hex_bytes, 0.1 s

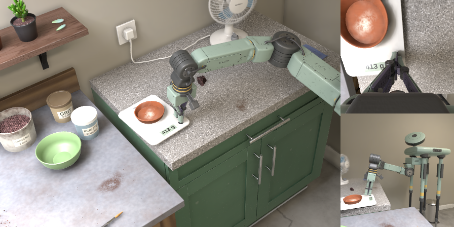R -55 1051 1183, -11 98 17, 84 0 54, 0. Camera 1089, -6 66 75, 100 8 0

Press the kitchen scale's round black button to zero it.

800801800800800800FFF
